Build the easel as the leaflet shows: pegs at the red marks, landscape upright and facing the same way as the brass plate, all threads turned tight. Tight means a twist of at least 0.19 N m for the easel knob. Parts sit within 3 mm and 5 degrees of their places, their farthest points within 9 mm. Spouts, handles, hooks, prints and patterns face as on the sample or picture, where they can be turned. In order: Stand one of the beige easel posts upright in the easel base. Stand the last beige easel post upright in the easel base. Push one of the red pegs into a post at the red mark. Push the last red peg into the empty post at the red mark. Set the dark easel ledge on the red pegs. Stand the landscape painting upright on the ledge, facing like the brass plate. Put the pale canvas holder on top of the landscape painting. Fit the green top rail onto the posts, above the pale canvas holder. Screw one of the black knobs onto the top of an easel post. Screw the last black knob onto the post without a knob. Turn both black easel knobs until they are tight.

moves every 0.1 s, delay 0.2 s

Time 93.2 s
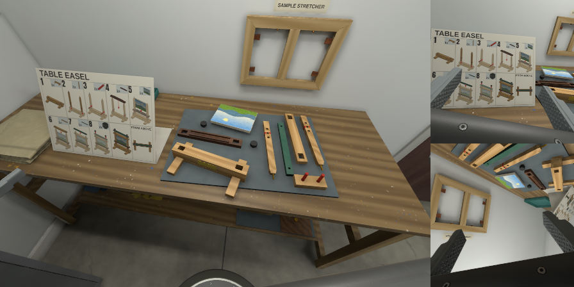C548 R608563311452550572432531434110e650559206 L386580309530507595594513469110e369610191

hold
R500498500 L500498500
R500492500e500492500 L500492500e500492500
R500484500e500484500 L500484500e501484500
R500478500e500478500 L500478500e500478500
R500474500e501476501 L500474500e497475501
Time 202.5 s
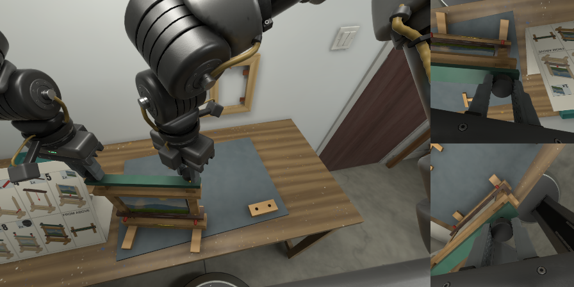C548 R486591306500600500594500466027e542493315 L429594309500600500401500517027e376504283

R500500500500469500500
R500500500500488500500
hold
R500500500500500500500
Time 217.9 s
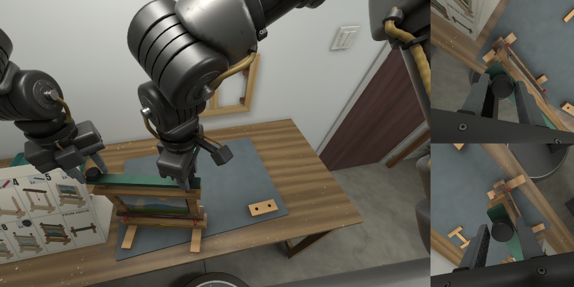C548 R485595306500600500481500402037e540494316 L429595309500600500576500565037e376505285

R500500500500444500500e499494494 L500500500500444499500e500499499
R500500500500444500500 L500500500500444499500
R501500500500444500500 L500499500500444500500
R500500500500444500500e499493494 L501500500500444500500e501499501
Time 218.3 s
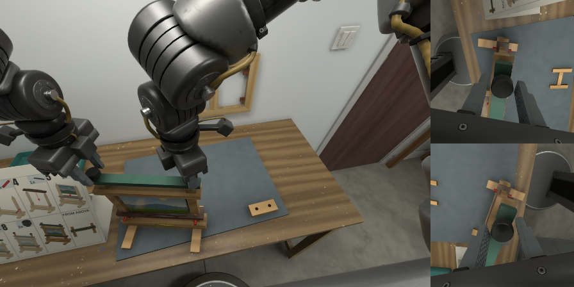C548 R485595306500600500560500420037e539492313 L429595309500600500504500600037e376505284

R500499500500444500500 L501500500500444500500
R500500499500443500500 L500500500500443500500
R500500499500443500500 L500500499500443499500e500499499
R500500500500447500500 L500500500500447499500
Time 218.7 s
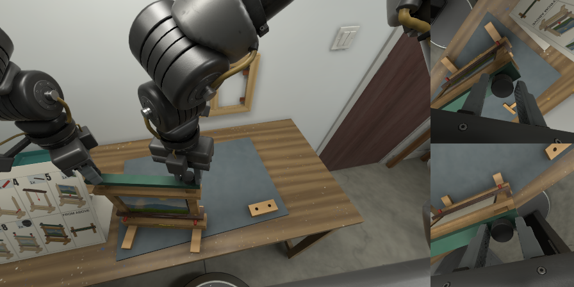C548 R485595307500600500599500490037e539489311 L429595309500600500429500571037e377505284

R501500500500467500500 L500499500500467500500
R501500500500488500500e499497496 L500500500500488500500
L501500500500498500500
R500499500500500500486 L501500500500500500486
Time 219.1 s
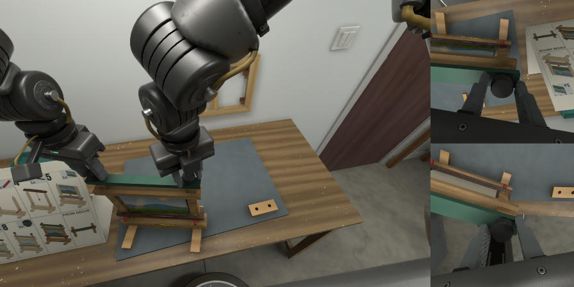C548 R485595306500600500587500549037e538488309 L429595309500600500401500517037e377505284

hold
R500500500
hold
hold
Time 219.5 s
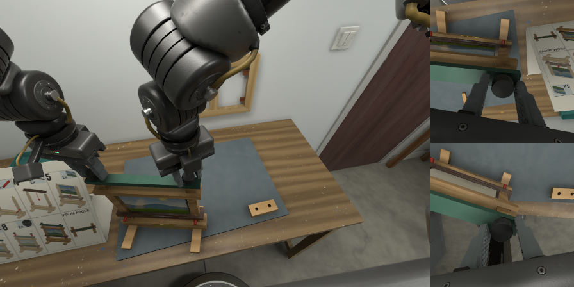C548 R485595307500600500587500549027e538487308 L429595309500600501401500517027e377505284

hold
R500500500500504500500 L500500500500504500500
R500500500500523500500 L500500500500523500500
R500500500500544500500 L500500500500544500500e500499499
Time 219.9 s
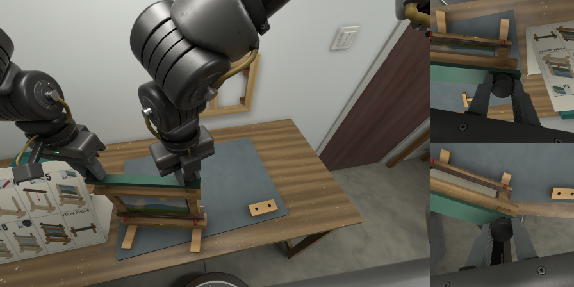C548 R485595307500600500588500547027e538487308 L429595309500600501402500519027e377505284

R500500500500554500500 L500500500500554500500
R500500500500556500500 L500500500500555500500
R500500500500556500500e503505506 L500500500500556501500e501500500
R500501500500557500500 L500500500500557501500
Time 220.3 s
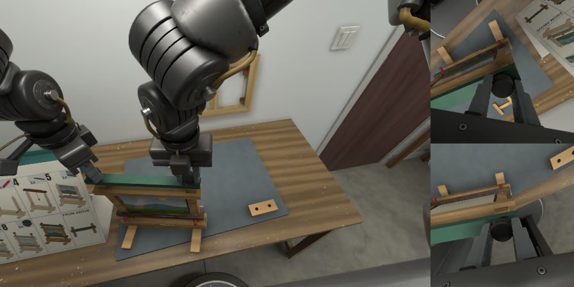C548 R485595306500600500597500477027e539490311 L429595309501600500438500579027e376505284

R500501500500557500500 L500500499500557500500
R500501500500556500500e502505505 L500500500501556500500e501499500
R500501500500557500500 L500500500501557500500
R501501500500557501500 L500500500501557500500
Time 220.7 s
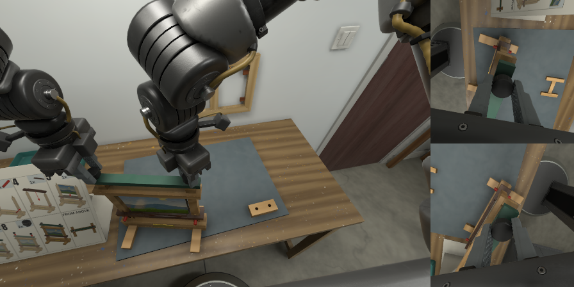C548 R485595307500600500549500413027e539492313 L429595309501600500517500599027e376505284

R500501500500556501500 L500500500501557500500e501500500
R500501500500557500500 L500500501501557500500
R500501500500557500500e500505504 L501500501501557500500
R500501500500556500500 L500500500501556500500
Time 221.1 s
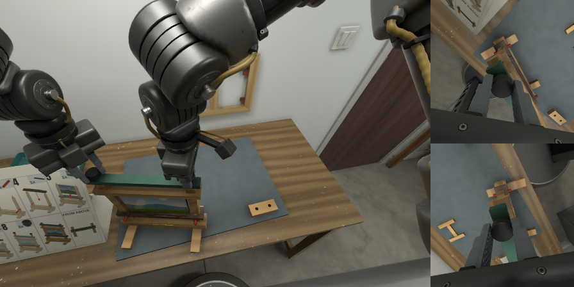C548 R485595306500600500478500402027e540494315 L429595309500600500579500562027e376505284

R500501500500556500500 L500500500501556500500e500500499
R500501500500557500500 L500500501501557500500
R500501500500556500500e501505505 L501500501500557500500
R500501500500557500500 L501500500500557500500
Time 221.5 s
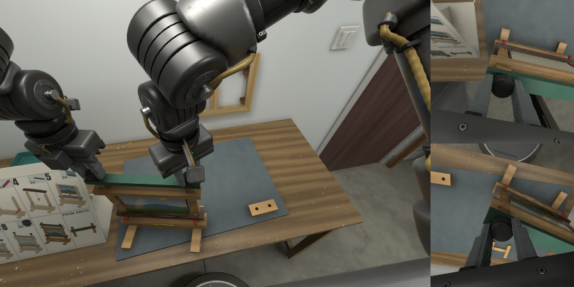C548 R485594306500600500413500450027e541496318 L429595309500600500599500484027e376505285

R500501500500557500500 L500500500500557500500e499499499
R500501500500556500500 L500500500500556499500
R500501500500556500500e501506504 L500500500500556500500
R500501500500556500500 L500500500500556500500
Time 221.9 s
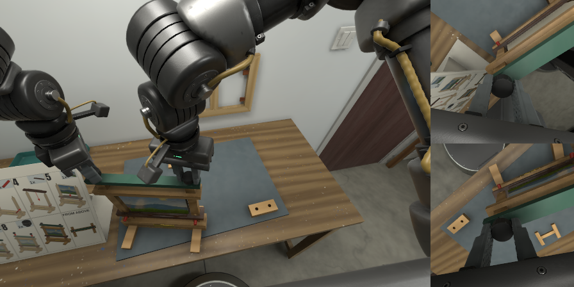C548 R485595307500600500409500541027e541500320 L429595309500600500545500410027e376505285

R501501500500557500500 L500500500500556500500e499499499
R500501500500556500500 L500500500500556500500
R500501500500556500500e501505504 L501500500500557500500
R500501500500556500500 L501500500500556500500
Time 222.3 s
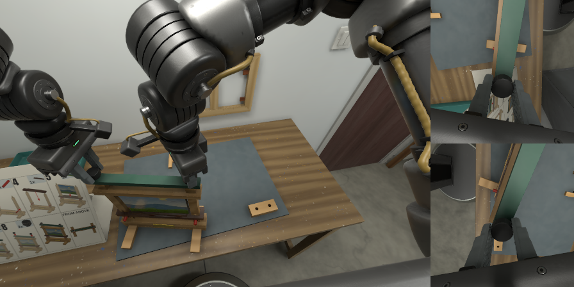C548 R485595306500600500459500591027e541502321 L429595309500600500475500403027e376506285

R500501500500556500500 L500500500500556500500e500499500
R500501500500553500500 L500500500500553500500
R501501500500533500500 L500500500500533500500
R501501500500512500500 L500500500500512500500
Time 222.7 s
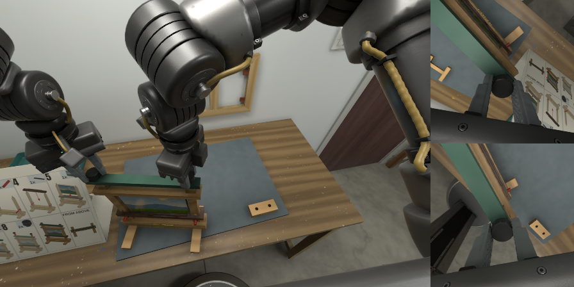C548 R485595306500600500548500588027e541505324 L429595309500600500407500462027e376506285

hold
hold
R500501500500499500510 L500500500500500500510
hold
hold
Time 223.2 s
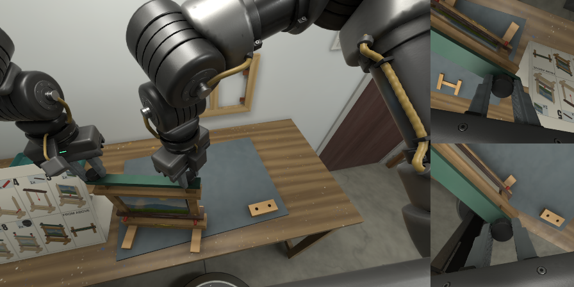C548 R485595307500600500557500582027e542506324 L429595309500600500404500472027e376506285

hold
R500500500500496500500 L501500500500496500500
R500499499500477500500 L501500500500477500500
R500499499500457500500e501493495 L500500500500457500500e501498499
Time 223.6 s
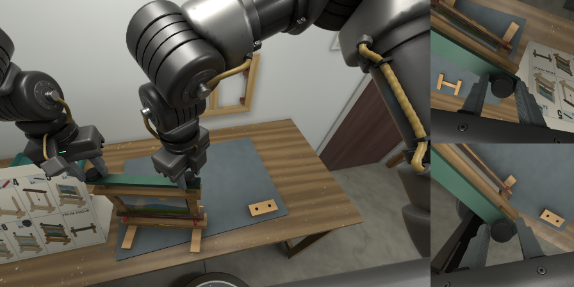C548 R485595306500600500555500583037e541506324 L429595309500600500405500470037e376506285

R500500500500447500500 L500500500500447500500
R501500500500446500500 L500499499500445500500
R500500500500446501500e500493496 L500500499500446500500e500499500
R500500500500444501500 L500500500500445500500
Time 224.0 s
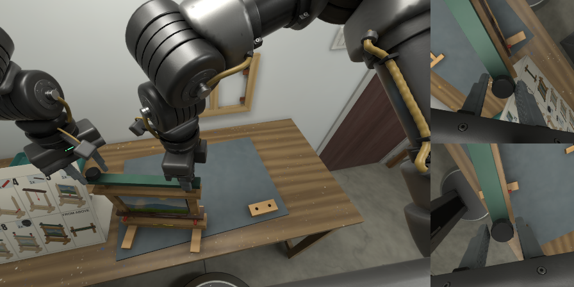C548 R485595306500600500488500599037e541503323 L429595309500600500447500415037e376506285

R500500500501445500500 L500500500500445500500
R500500500501445500500 L500500500500445500500e500499499
R500499500500444500500 L500500500500444500500
R501499500500445500500e500492495 L500500500500444500500
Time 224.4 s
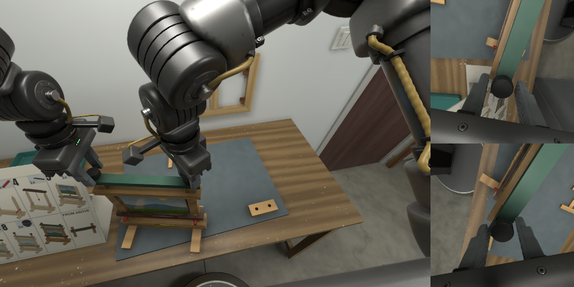C548 R485595306500600500420500560037e541501321 L429595309500600500525500403037e376506285

R500500500500446500500 L501500500500446500500
R500500500500445500500 L501500500500446500500e500498499
R500500500500445500500 L500500500500445500500
R500500500500445500500e499493494 L500499500500444500500
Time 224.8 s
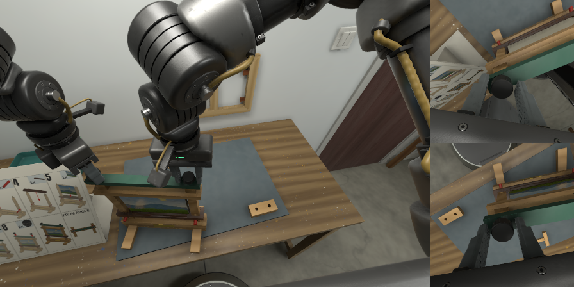C548 R485595306500600500400500493037e541499319 L429595309500600500582500443037e376506285

R500500499500445500500 L500500499500444500500
R500500500500445500500 L500500499500445500500e501498499
R500500500500445501500 L500500500500446500500
R501500500500445501500 L500500500500446500500
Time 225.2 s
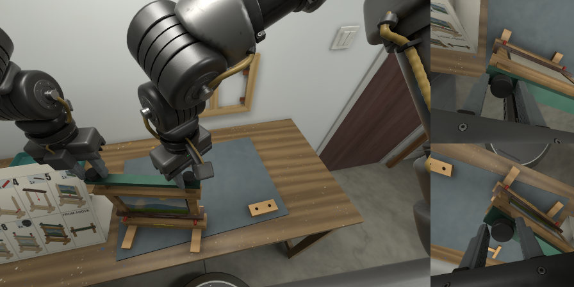C548 R485595306500600500437500422037e540496317 L429595309500600500598500522037e376506285

R501500500500445500500e499492494 L500500500500445500500e501499500
R500500500500446500500 L500500500500445500500
R499499500500446500500 L500499500500445500500
R500499500500445500500 L500500500500445500500e501499500
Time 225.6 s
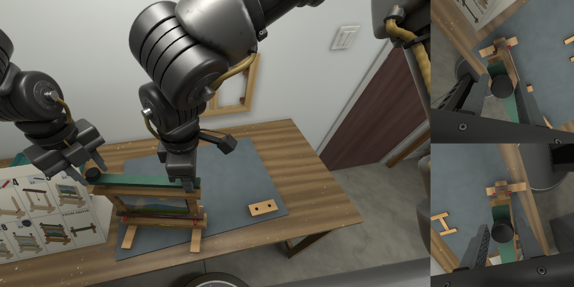C548 R485595306500600500523500403037e540493314 L429595309500600500543500590037e376505284

R500500500500445500500 L500500500500446500500
R501500500500445501500e498493493 L501500500500445500500
R501500500500446501500 L501500500500446500500
R500500500500445500500 L500500500500445499500e500498498
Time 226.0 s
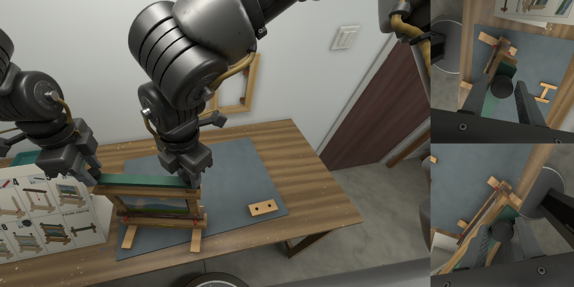C548 R485595306500600500587500450037e539491312 L429595309500600500464500593037e376505285

R500500499500444500500 L500500500500444499500
R500499499500449500500 L500499500500449500500
R500500500501468500500 L500500499500468500500
R500500500500488500500 L501500500500488500500
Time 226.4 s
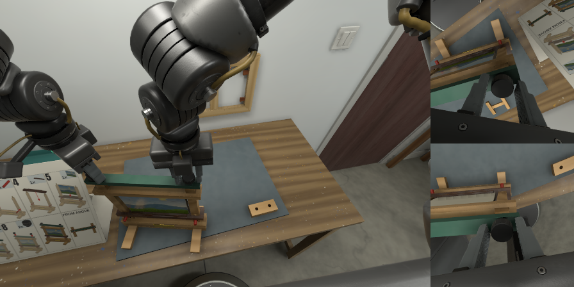C548 R485595306500600500596500527037e538488310 L429595309500600500408500540037e377505284

hold
R501500500500500500486 L500500500500500500486
hold
R500500500
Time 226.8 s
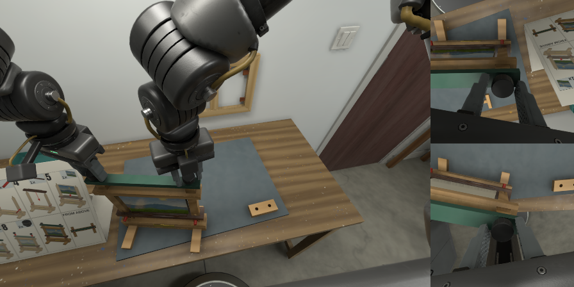C548 R485595306500600500593500537033e538488309 L429595309500600500404500529037e377505284

hold
R500500500500504500500 L500499500500504500500
R500500500500521500500e501500500 L500500500500521500500
R500500500500540500500 L501500500500539500500
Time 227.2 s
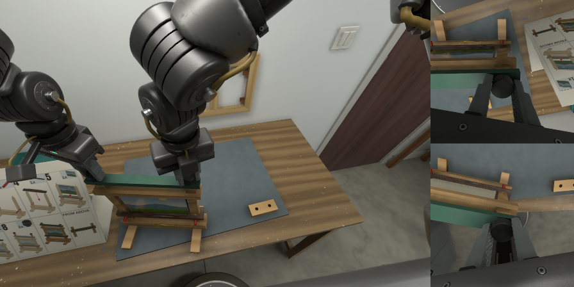C548 R485595306500600500594500535027e538488309 L429595309500600500405500531027e376505284

R500500500500549500500 L501500500500549500500e501498500
R500500500500550500500 L500500500500551500500
R501500500500551500500 L500500500500551500500
R500500500500551500500e503504504 L500500500500550500500
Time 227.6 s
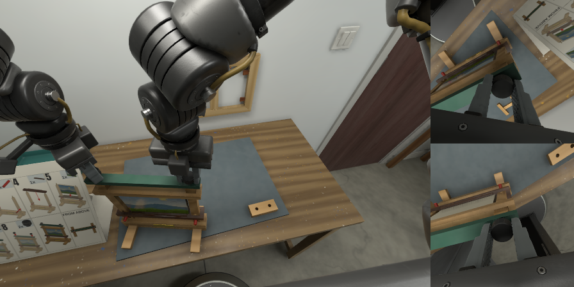C548 R485595306500600500596500471027e538490311 L429595309500600500444500583027e376505284

R500500500500551500500 L500500500500551500500e501499500
R500500500500550500500 L500500499500551500500
R500500500500551500500 L500500499501551500500
R500500500500550500500 L501500500501550501500
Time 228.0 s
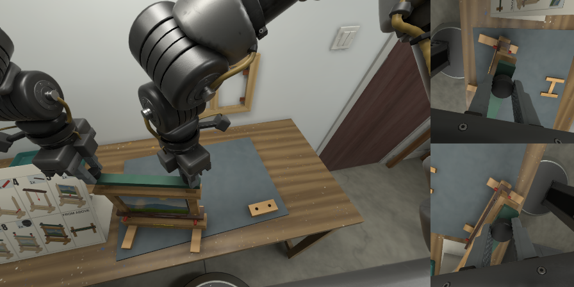C548 R485595307500600500550500414027e539492314 L429595309501600500515500599027e376505285

R500500500500551500500e502505504 L501500501500551501500e502498500
R501500500500551500500 L500500501500551500500
R501500500500551500500 L500500500501551500500
R500500500500550500500e501504504 L500500500501550500500e500499500
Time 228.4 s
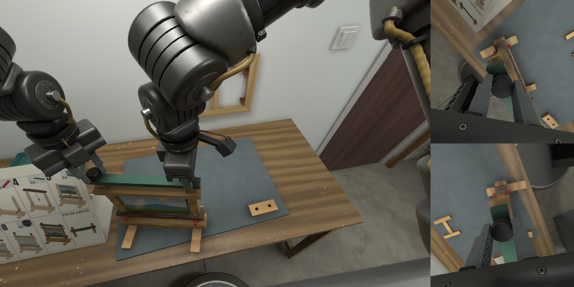C548 R485595307500600500478500403027e540494316 L429595309500600499579500562027e376505285

R500500500500551500500 L500500500501551500500
R500500499500551500500 L500500500501551500500
R500500499500550500500 L500500500500551500500
R500500500500547500500e501504503 L500500500500547500500e500499499
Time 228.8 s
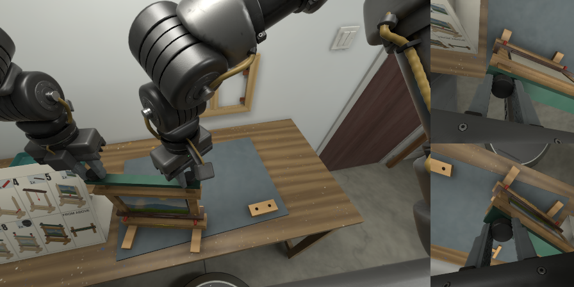C548 R485595306500600500417500444027e541497318 L429595309500600500600500492027e376506285

R500500500500531500500 L500500500500530500500
L501500500500511500500
hold
L500500500
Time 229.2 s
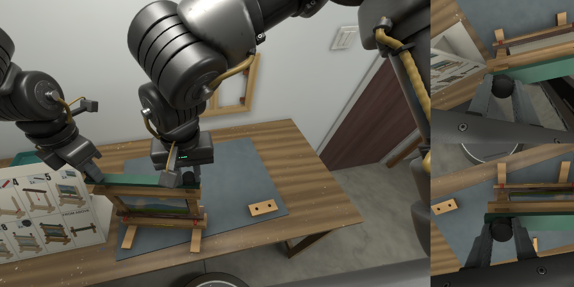C548 R485595306500600500401500486027e541498319 L429595309500600500586500449027e376505285

R500500500500504500500 L500500500500504500500
R500500500500523500500 L500500500500523500500
R500500500500543500500 L500500500500543500500
R500500500500553500500e501505504 L500500500500553500500e500499500
R500500500500556500500 L501500500500556500500
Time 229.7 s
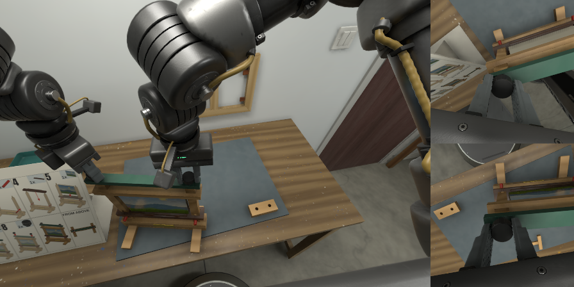C548 R485595306500600500400500508027e541499320 L429595309500600500572500431027e376506285

R500500500500556500500 L501500499500556500500
R500500501500553500500e501505504 L501500499500553500500e499500500
R500500501500535501500 L501500499500535500500
hold
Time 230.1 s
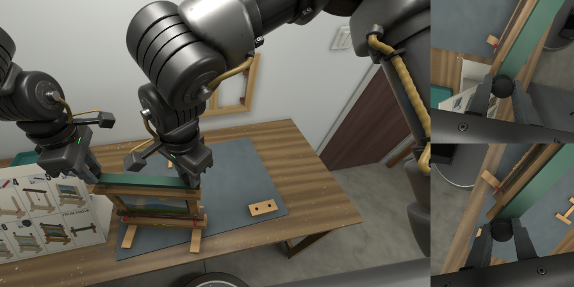C548 R485595306500600500429500571028e541501321 L429595309500600500510500401027e376506285

hold
R498500501500501500500
hold
hold
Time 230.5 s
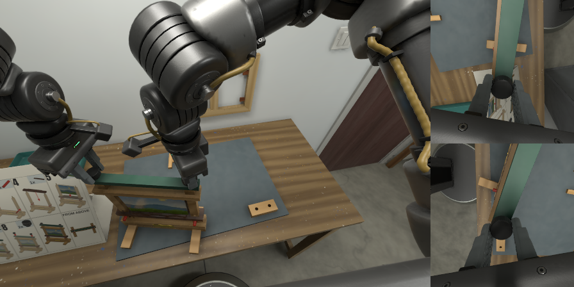C548 R486595306500600500453500588027e541502322 L429595309500600500481500402027e376506285

R498500501500524500500
R498500501500543500500
R498500502500534500500
R498500502501515501500
hold
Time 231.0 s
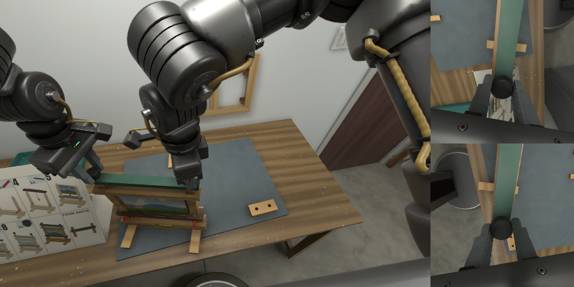C548 R486595306500600500481501598028e541503323 L429595310500600500481500402027e376506285

hold
hold
R499500502500501500523 L501500499500501499523
hold
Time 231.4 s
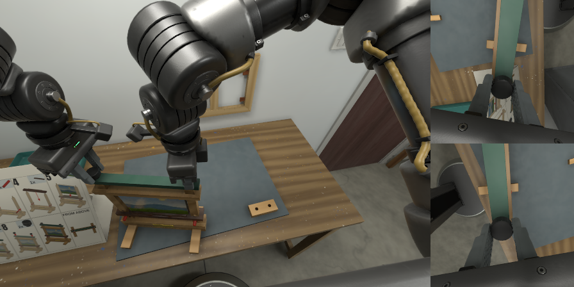C548 R486595306500600500493500600027e541504323 L429595310500600500481500402027e376506285

hold
L500500499500501500500
R500499500 L500498500
R501492499 L501491500
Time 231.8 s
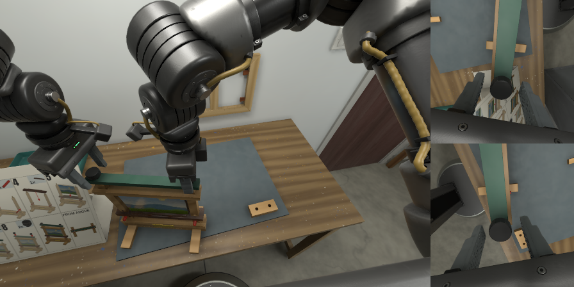C548 R485595306500600500494500600050e541504323 L429595309500600500480500402050e376506285

R501483499e505486492 L501483500
R500475500 L500476499
R500472499 L500472499
R500476499 L500476499
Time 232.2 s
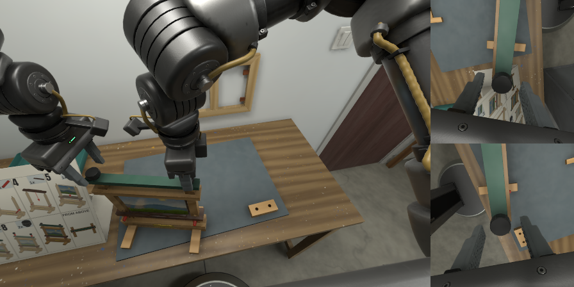C548 R485590306500600500494500600050e542501321 L429590309500600500480500402050e376504283

R500482500 L500482500e504484489
R500491501 L500491501e505487492
L500497501
hold
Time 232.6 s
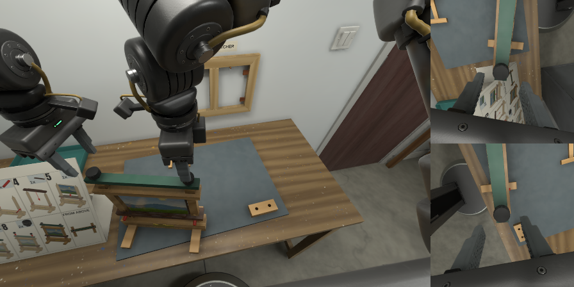C548 R485581306500600500494500600050e545495318 L429581309500600500480500402050e377497278

R500500500
hold
hold
hold
